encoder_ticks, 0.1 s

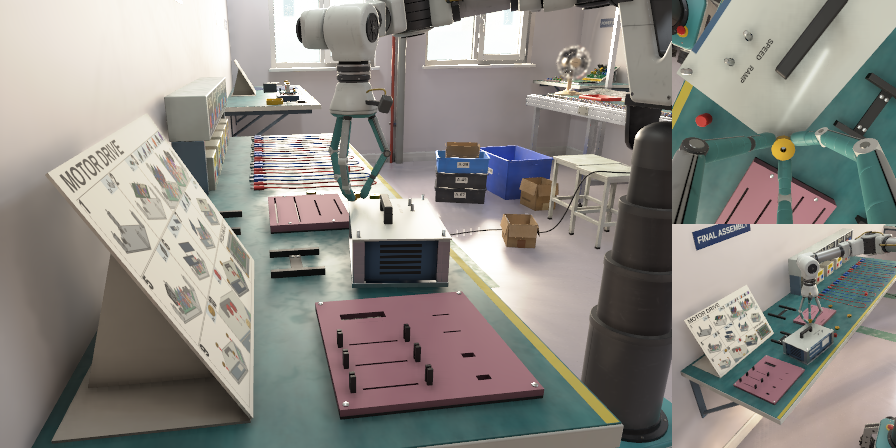R joints 81 38 -89 82 -98 84 -128, 572 -144 99, 0 0 -100, 99 -13 0, 20, tips 0 -17 199, 14 7 198, -14 9 199. Torso joints 420. Base. Camera 876 765 361, -27 -91 -32, -96 29 -1
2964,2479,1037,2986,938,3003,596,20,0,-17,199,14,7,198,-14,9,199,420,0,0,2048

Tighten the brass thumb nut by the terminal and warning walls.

2958,2480,1047,2985,933,3008,1013,5,0,-5,195,-1,1,193,1,-1,193,420,0,0,2048
